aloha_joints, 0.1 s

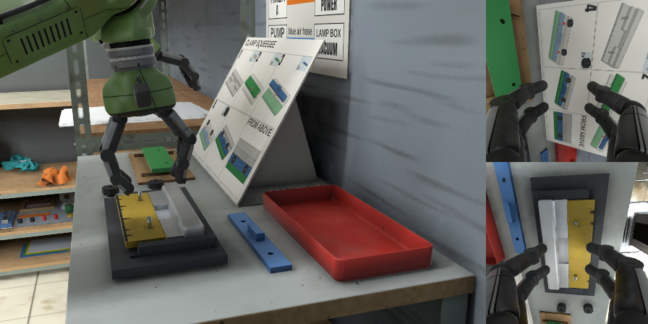R joints -13 -33 73 71 127 136 -36, 439 -121 959, 10 -1 -100, -99 4 -10, 55, tips 18 -36 147, 18 36 147, -18 35 147, -18 -35 147. L joints 0 -32 56 95 154 87 -28, 554 200 1024, 71 1 -71, 71 -5 70, 56, tips 19 36 146, 18 -36 146, -18 -36 146, -18 36 147. Torso joints 787. Base. Camera 330 -816 1155, 32 91 -25, 94 -33 -2
[0.001, -0.563, 0.970, 1.654, 2.693, 1.518, -0.492, 0.44, 0.019, 0.036, 0.146, 0.018, -0.036, 0.146, -0.018, -0.036, 0.146, -0.018, 0.036, 0.147, -0.233, -0.570, 1.280, 1.245, 2.219, 2.369, -0.623, 0.44, 0.018, -0.036, 0.147, 0.018, 0.036, 0.147, -0.018, 0.035, 0.147, -0.018, -0.035, 0.147, 0.787, 0.000, 0.000, 0.000]

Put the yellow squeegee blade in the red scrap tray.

[0.001, -0.561, 0.965, 1.651, 2.695, 1.511, -0.489, 0.44, 0.019, 0.036, 0.146, 0.018, -0.036, 0.146, -0.018, -0.036, 0.146, -0.018, 0.036, 0.147, -0.275, -0.636, 1.289, 1.296, 2.228, 2.362, -0.574, 0.44, 0.018, -0.036, 0.147, 0.018, 0.036, 0.147, -0.018, 0.035, 0.146, -0.018, -0.035, 0.147, 0.789, 0.000, 0.000, 0.000]
